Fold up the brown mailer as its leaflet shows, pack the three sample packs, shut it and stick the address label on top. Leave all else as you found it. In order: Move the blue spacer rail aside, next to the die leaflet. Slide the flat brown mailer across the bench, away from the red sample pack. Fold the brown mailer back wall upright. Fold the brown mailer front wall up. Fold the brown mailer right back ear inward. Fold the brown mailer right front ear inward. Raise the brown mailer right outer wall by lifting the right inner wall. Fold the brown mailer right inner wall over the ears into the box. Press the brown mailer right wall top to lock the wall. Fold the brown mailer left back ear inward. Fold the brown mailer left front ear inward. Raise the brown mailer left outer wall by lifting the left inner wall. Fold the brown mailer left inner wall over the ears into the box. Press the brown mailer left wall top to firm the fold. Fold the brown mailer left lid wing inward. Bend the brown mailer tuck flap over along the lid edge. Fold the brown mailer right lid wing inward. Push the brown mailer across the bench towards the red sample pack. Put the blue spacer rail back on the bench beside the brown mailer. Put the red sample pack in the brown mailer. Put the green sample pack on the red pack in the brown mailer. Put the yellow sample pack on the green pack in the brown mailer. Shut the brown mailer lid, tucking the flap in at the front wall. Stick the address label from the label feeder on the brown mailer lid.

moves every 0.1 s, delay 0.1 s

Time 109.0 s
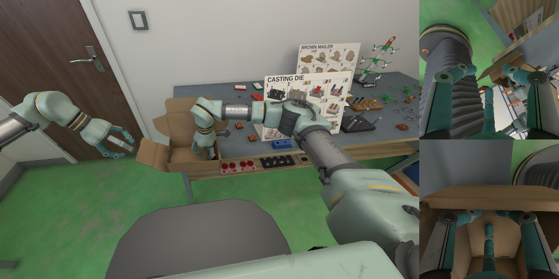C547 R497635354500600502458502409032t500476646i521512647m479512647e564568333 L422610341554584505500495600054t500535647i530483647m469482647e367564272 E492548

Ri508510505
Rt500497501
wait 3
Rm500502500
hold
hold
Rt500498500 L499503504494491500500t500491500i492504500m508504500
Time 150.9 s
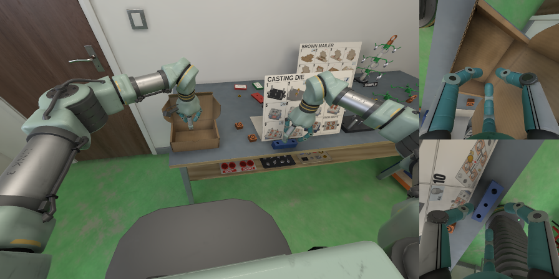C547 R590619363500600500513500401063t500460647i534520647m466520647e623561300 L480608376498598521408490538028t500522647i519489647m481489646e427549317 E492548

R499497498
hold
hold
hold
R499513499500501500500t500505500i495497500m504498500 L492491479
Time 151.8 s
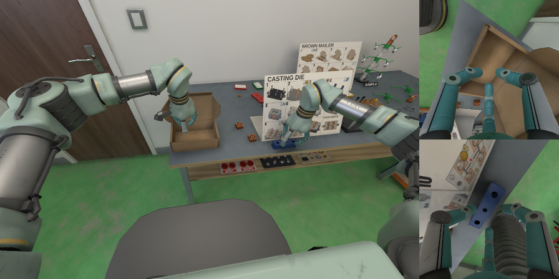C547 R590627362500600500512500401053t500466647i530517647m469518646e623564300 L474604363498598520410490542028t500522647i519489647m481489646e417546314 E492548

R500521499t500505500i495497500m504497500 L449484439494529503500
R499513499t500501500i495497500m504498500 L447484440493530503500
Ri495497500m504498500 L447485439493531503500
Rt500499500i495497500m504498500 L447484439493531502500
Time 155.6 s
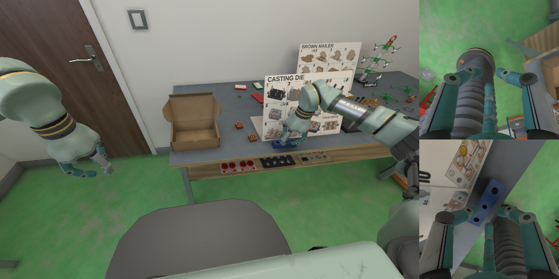C547 R590626363500600500510500401042t500468647i524514647m476513647e623564300 L425590306500600500487500599028t500522647i519489647m481489646e365534268 E492548

R503498501
hold
hold
hold
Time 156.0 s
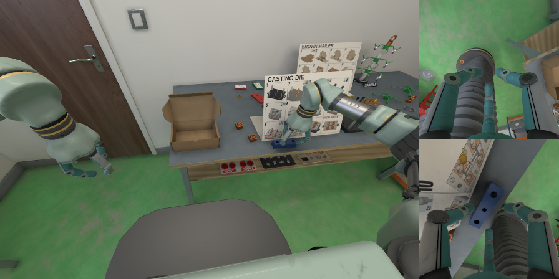C547 R591625363500600500509500400062t500461646i534520646m467519647e623564300 L425590306500600500487500599028t500522647i519489647m481489646e365534268 E492548

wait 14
R500499499
R500504499
R500510499
R499516500
R499517500
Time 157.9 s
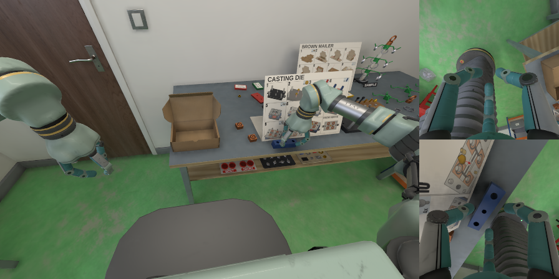C547 R591627364500600500509500400062t500461646i534520646m467519647e623564300 L425590306500600500487500599028t500522647i519489647m481489646e365534268 E492548

R499513500
hold
hold
hold
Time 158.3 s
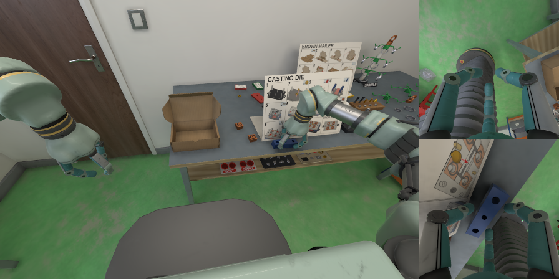C547 R591632364500600500509500400062t500461646i534520646m467519647e622567301 L425590306500600500487500599028t500522647i519489647m481489646e365534268 E492548

hold
R500504499t500507500i494496500m507496500
R500509500t500512500i490494500m510494500
R500509500t500512500i490494500m510494500
Rt500512500i490494500m511494500
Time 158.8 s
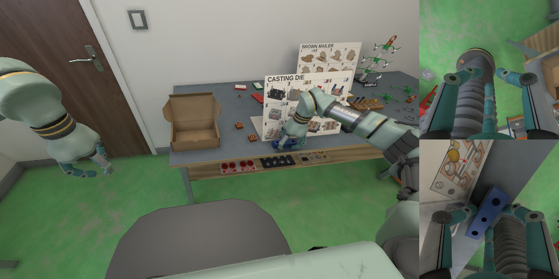C547 R591634364500600500509500400046t500469647i527516647m473515647e622567301 L425590306500600500487500599028t500522647i519489647m481489646e365534268 E492548

Rt500501500i495497500m504498500
Rt500510496i489493495m511493495
Rt500520490i479486487m521485486
Rt500528485i473482481m527482480
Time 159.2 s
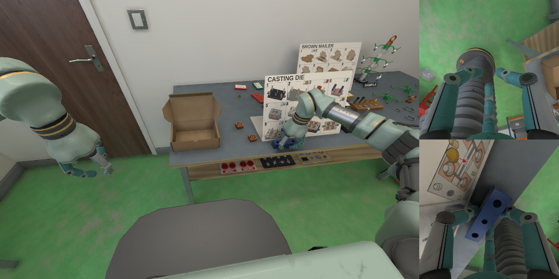C547 R591635364500600500509500400033t500471647i519513645m481513646e622568301 L425590306500600500487500599028t500522647i519489647m481489646e365534268 E492548

Rt500528485i481483486m520483485
Rt500531484i488482491m512481490
Rt500529486i493481493m507481493
Ri494481492m506480492
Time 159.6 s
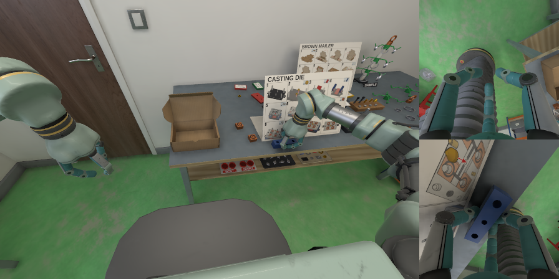C547 R591635364500600500509500400021t500472646i507512641m493512640e622568301 L425590306500600500487500599028t500522647i519489647m481489646e365534268 E492548

hold
Ri495480492m505479492
hold
Rt500530485i497479492m503478492
hold
Ri498479493m502477493
Rt500531484i499478493m501477493
Ri500478493m500477493
Ri501478494m499476493
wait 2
R499495500
R499491499
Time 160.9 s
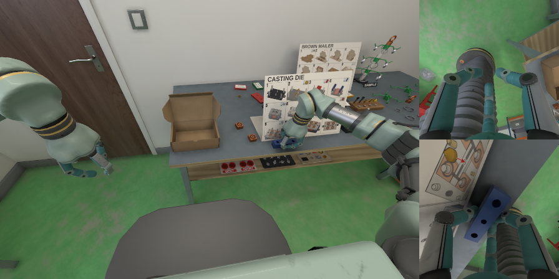C547 R591635364500600500509500400021t500471646i508511642m493511641e622568301 L425590306500600500487500599028t500522647i519489647m481489646e365534268 E492548

R496485498i501478494m499477494
R493481497
R493483496
R495486497
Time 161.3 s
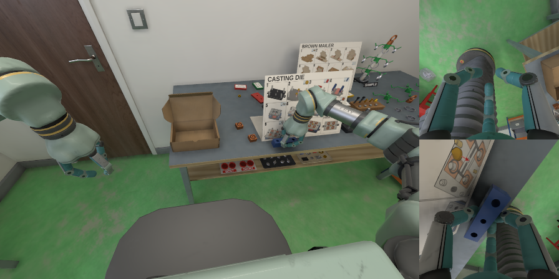C547 R590632363500600500509500400021t500470647i508510642m493510642e622567300 L424590306500600500487500599028t500522647i519489647m481489646e365534267 E492548

hold
Rt500533483i501479494m498478494
hold
hold
R480495496501501500500
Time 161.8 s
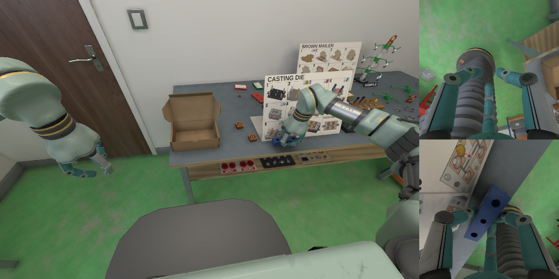C547 R589630363500600500509500400021t500470647i508510642m493510642e622566301 L424590306500600500487500599028t500522647i519489647m481489646e365534267 E492548

R461494492501502500500
R445493489501502500500
R442493489501502500500
R441493490500503500500
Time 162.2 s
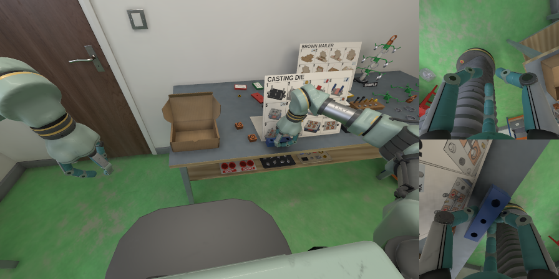C547 R579629362500600500507500400021t500470647i508510642m493510642e619567303 L424590306500600500487500599028t500522647i519489647m481489646e365534267 E492548

R442494490500505501500t500534482i502479494
R443494493500512501500
R445495497500520501500
R447496500500525500500
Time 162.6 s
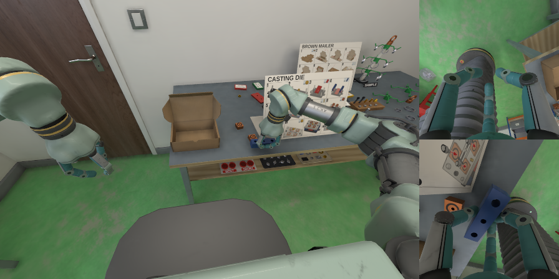C547 R560628359500600500501500400021t500471647i508510642m493510642e612569310 L425590306500600500487500599028t500522647i519489647m481489646e365534267 E492548

R450497502500527500500
R458498505500528500500
R468499508501529500500
R475500511501530500500
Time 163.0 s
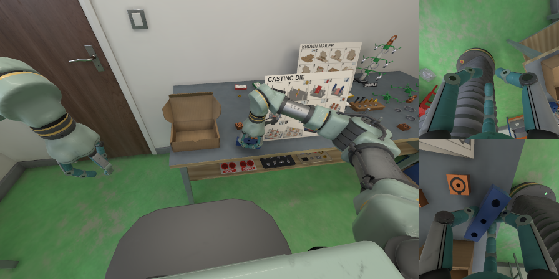C547 R543628360500600500471500404021t500471647i508510642m493510642e600573318 L425590306500600500487500599028t500522647i519489647m481489646e366534267 E492548

R479501512501530500500e474506512
R479501513500530500500e474504511
R479501513500529500500e474502511
R480503512501526500500e476500510
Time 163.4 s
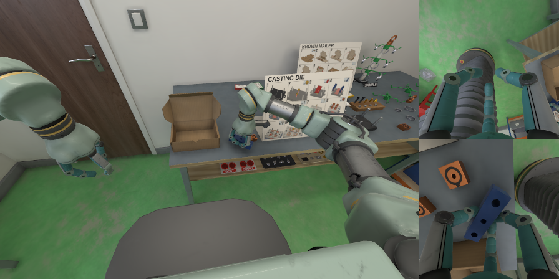C547 R535630364500600500440500420021t500471647i508510642m493510642e592575322 L425590306500600500487500599028t500522647i519489647m481489646e365534267 E492548

R483507510501522500500e479502508
R489509506501514500500
R495508502
R499504500
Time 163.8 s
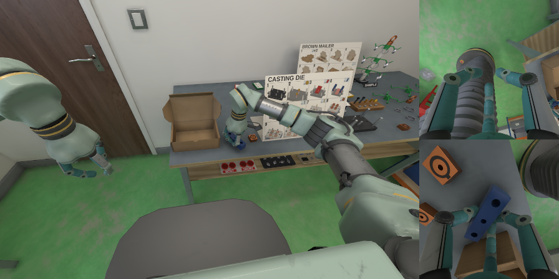C547 R529633368500600500421500439021t500471647i508510642m493510642e585576324 L425590306501600500487500599028t500522647i519489647m481489646e366534267 E492548

R501500499
hold
hold
hold
R501497499
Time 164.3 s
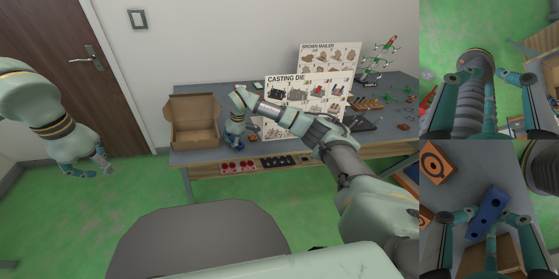C547 R529635368500600500420500440021t500471647i509510642m493510642e584577324 L425590306501600500487500599028t500522647i519489647m481489646e366534267 E492548

R502498499
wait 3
R501498499
hold
hold
R500497499
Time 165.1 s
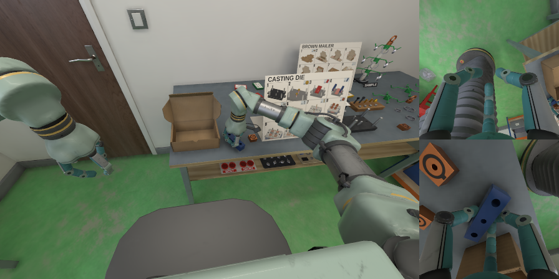C547 R529635369500600500420500440021t500470647i509510642m493510642e585577324 L425590306501600500487500599028t500522647i519489647m481489646e366534267 E492548

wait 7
R501499499t500525489i499488497m500487497
Rt500508497i500496499m500496499
Rt500499500i501500500m499500500
Rt500498500i502501500m498501500
Rt500497500i504501500m496501500
Rt500496500i506502501m494502501
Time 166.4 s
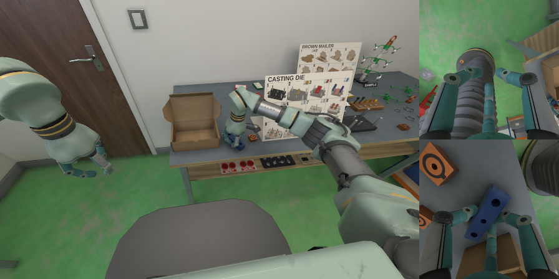C547 R529635369500600501420500440024t500468647i509511642m492512642e585577324 L425590306501600500487500599028t500522647i519489647m481489646e366534268 E492548

Rt500493500i517506503m482506503
Rt500496500i517505504m481505504
Rt500501500m486504503
Rt500504500m493501502
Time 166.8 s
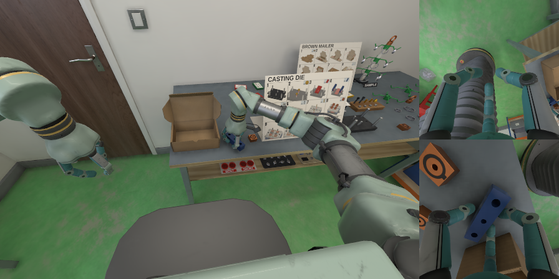C547 R529635369500600501420500440046t500462647i522516645m478516645e585577324 L425590306501600500487500599028t500522647i519489647m481489646e366534267 E492548

hold
hold
Ri501500500
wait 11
R501497499
R502493500
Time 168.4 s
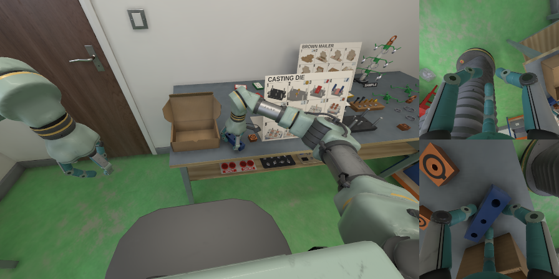C547 R529635369500600501420500440052t500466647i529517646m471517647e585577324 L425590306501600500487500599028t500522647i519489647m481489646e366534267 E492548

R503486501
R503474500
R503462499
R503452497500496500500
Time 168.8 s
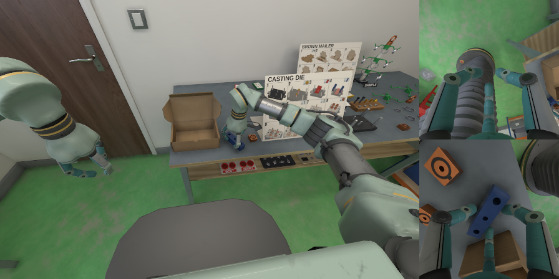C547 R530631369500600500420500440052t500466647i529517646m471517647e585575325 L425590306501600500487500599028t500522647i519489647m481489646e366534267 E492548

R505446495500492500500
R507442493499486500500
R509443492499484500500
R507459494500487500500
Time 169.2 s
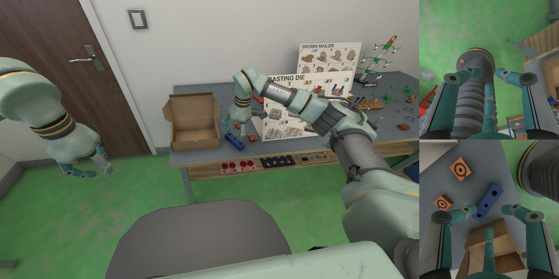C547 R531614368500600501425501434052t500466647i529517646m471517647e588564326 L425590306501600500487500599028t500522647i519489647m481489646e366534267 E492548

R504478496
hold
hold
hold
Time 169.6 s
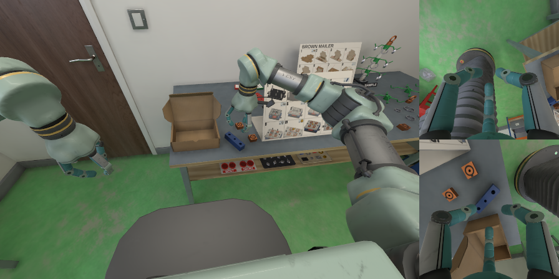C547 R533604367500600501433501426052t500466647i529517646m471517647e590556326 L425590306501600500487500599028t500522647i519489647m481489646e366534268 E492548

R502498495500498500500i501500501m499500500
R511492478500488500500t500491500i508504501m492505500
R521485457500476500500t500483500i515508500m485509500
R530479442500467500500t500476500i521512500m479512500
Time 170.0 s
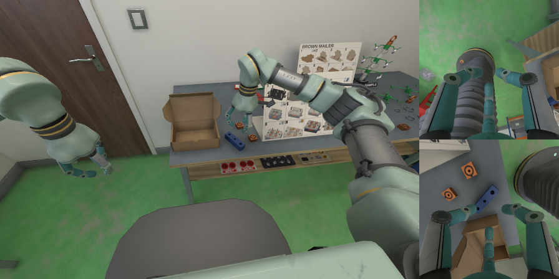C547 R534604365500600500435500424055t500464647i531518647m469518647e591556325 L425590306501600500487500599028t500522647i519489647m481489646e366534267 E492548

R533477435500464500500t500476500i522513500m478512500
R533477434499463500500
R532477434499463500500
R532477434499462500500t500498499
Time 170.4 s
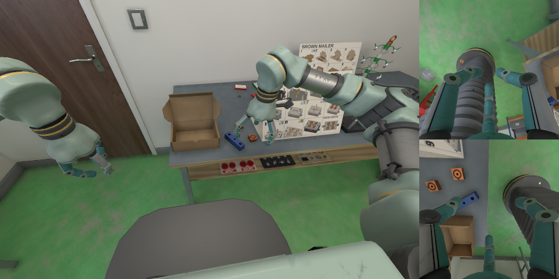C547 R543597345500600501470501405110t500436647i554532647m446531647e607551317 L425590306501600500487500599028t500522647i519489647m481489646e365534268 E492548

R530478437499464500500i501500499
R522484454499474499500
hold
hold
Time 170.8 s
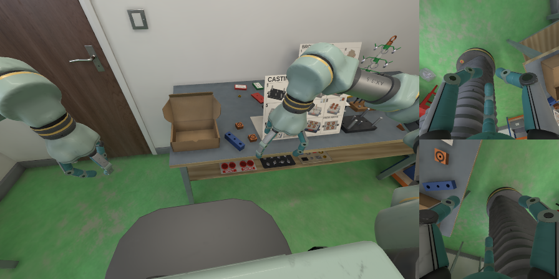C547 R553590325500600501510501400115t500434646i557533647m443532647e619546306 L425590306501600500487500599028t500522647i519489647m481489646e365534268 E492548

hold
hold
hold
R501497498 L500496498
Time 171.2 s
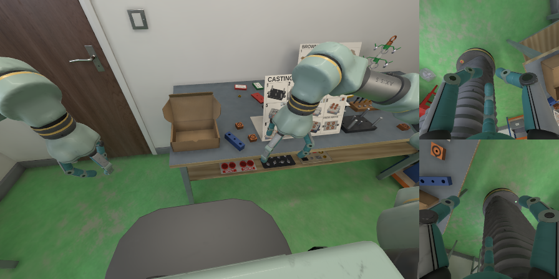C547 R554589323500600500514500401116t500434646i557533646m443532647e620546305 L425590306501600500487500599028t500522647i519489647m481489646e366534268 E492548

R501491498e499497501 L500491498e501492501
R500482499e499488501 L500482499e501484501
R500473499e499480502 L500473499e501477502
R500470499e499474501 L500469499e501473502
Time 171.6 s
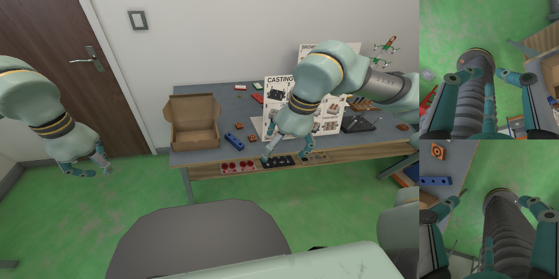C547 R554589323500600500514500401116t500434646i557533646m443532647e620546305 L424589306501600500487500599028t500522647i519489647m481489646e365533268 E492548

R500468499e499472501 L500468499e501471502
R500470499e500472501 L500470499e501471502
R500471499e500472501 L501471499e501472502
R500473499e500473500 L501473499e501474502
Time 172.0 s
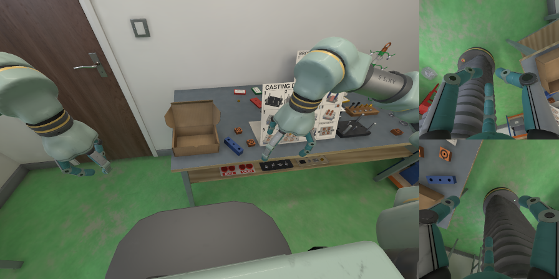C547 R554588323500600500514500401116t500434646i557533646m443532647e620544305 L424588306501600500487500599028t500522647i519489647m481489646e366532268 E492548

R500475499e500476500 L500475499e501476502
R500480499e500479500 L500480499e500478502
R500487499e500486500 L500487499e500484502
Le500492502
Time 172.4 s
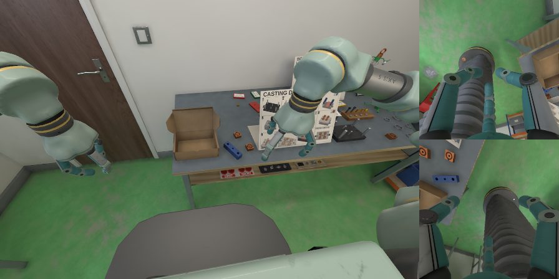C547 R554588323500600500514500401116t500434646i557533646m443532647e620546305 L425588306500600500487500599028t500522647i519489647m481489646e366533268 E492548

hold
hold
hold
hold
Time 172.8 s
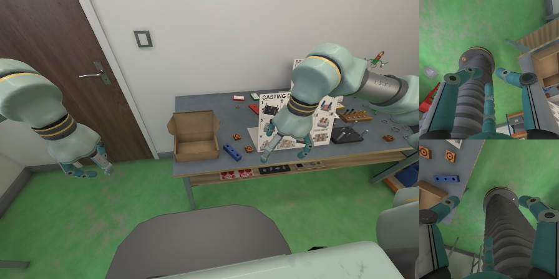C547 R554590323500600500514500401116t500434646i557533646m443532647e620547305 L425590306501600500487500599028t500522647i519489647m481489646e365534268 E492548

B500499501
B499497505
B499493512
B498488520
B498484527
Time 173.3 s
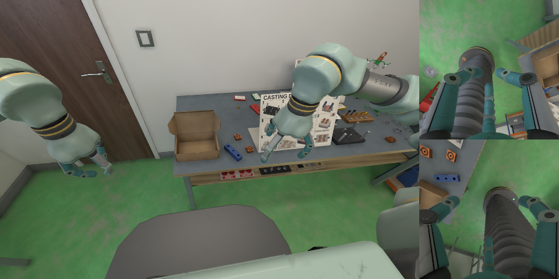C547 R554590323501600500514500401116t500434646i557533646m443532647e620547305 L425590306501600500487500599028t500522647i519489647m481489646e366534268 E492548

B497480533
B497476539
B497473546
B497470552
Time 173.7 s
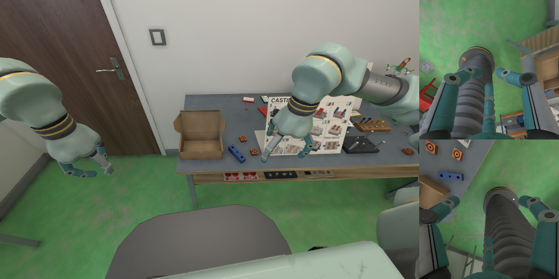C547 R554590323501600500514500401116t500434646i557533646m443532647e620547305 L425590306501600500487500599028t500522647i519489647m481489646e366534268 E492548

B496466558
B496462563
B496460567
B496458571
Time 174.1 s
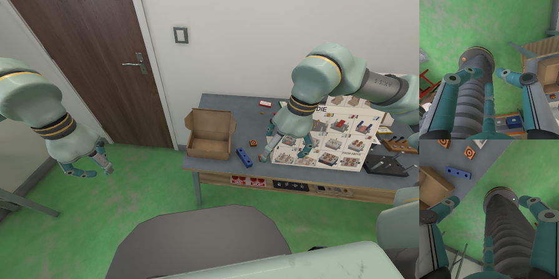C547 R554590323501600500514500401116t500434646i557533646m443532647e621547305 L425590306501600500487500599028t500522647i519489647m481489646e366534268 E492548

B496455575
B496453579
B496451582
B496450584
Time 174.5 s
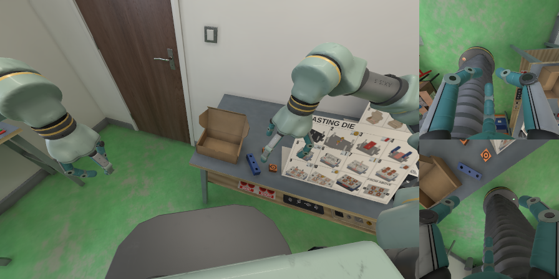C547 R554590324500600500514500401116t500434646i557533646m443532647e620547306 L425590306501600500487500599028t500522647i519489647m481489646e366534268 E492548

B495449586
B495449587
B496448587
B496448587
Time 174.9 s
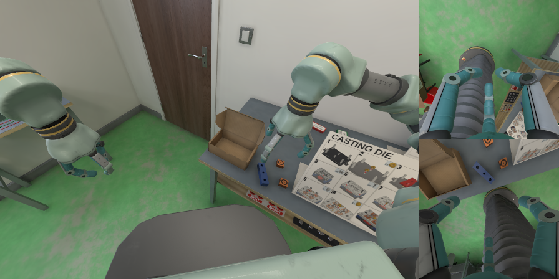C547 R554590324500600500514500401116t500434646i557533646m443532647e620547306 L425590306501600500487500599028t500522647i519489647m481489646e365534268 E492548

B496448586
B496449585
B496450584
B496452582
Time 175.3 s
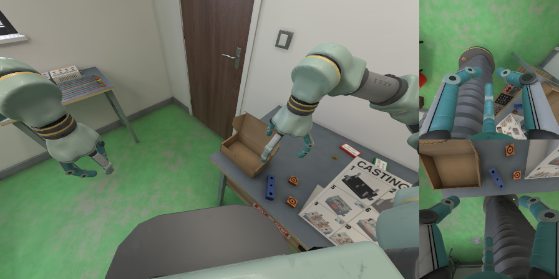C547 R554590324500600500514500401116t500434646i557533646m443532647e620547306 L425590306501600500487500599028t500522647i519489647m481489646e365534268 E492548

B496454578
B496456575
B495458571
B496460567
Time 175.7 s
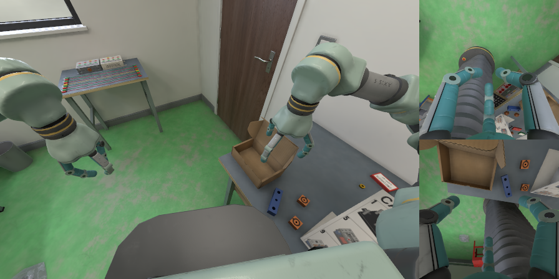C547 R554590324500600500514500401116t500434646i557533646m443532647e620547306 L425590306501600500487500599028t500522647i519489647m481489646e365534268 E492548

B496463562
B496466557
B496470551
B497473545
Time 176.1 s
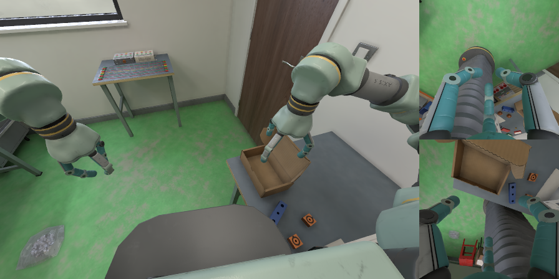C547 R554590324500600500514500401116t500434646i557533646m443532647e619547305 L424590306500600500487500599028t500522647i519489647m481489646e365534268 E492548

B498477539
B498481532
B498485525
B498489519
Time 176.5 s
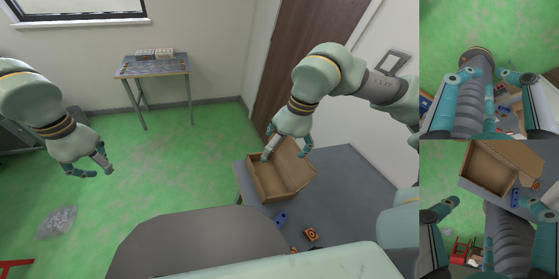C547 R554590324500600500514500401116t500434646i557533646m443532647e619547305 L424590306500600500487500599028t500522647i519489647m481489646e365534268 E492548

B499493512
hold
hold
hold
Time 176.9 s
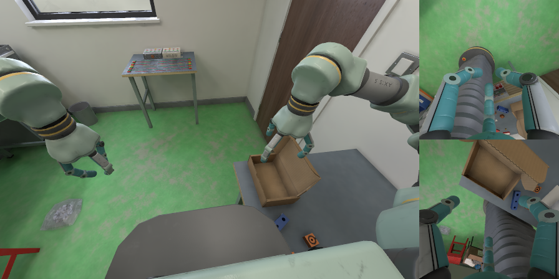C547 R554590323500600500514500401116t500434646i557533646m443532647e619547305 L424590306500600500487500599028t500522647i519489647m481489646e365534268 E492548

R525498486500510500500 L499521499t500508500i507496500m492496501
R552498473500520500500 L500541499t500517500i515492500m485492501
R574499463500528500500 L501558498t500523500i521489500m479488500
R580500459500529500500 L502559497t500526500i524487500m477487500
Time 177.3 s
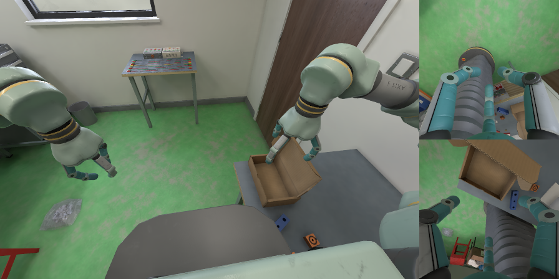C547 R561590320501600500505500400116t500434646i557533646m443532647e626547298 L425596306501600500487500599042t500530647i524485647m475486647e366537268 E492548

R580501459500530500500 L501542498t500526499i524486499m476486499
R578503460500530500500 L500523499t500520499i519489499m481489499
R577505460500530500500
R577508460500530499500 Lt500505500
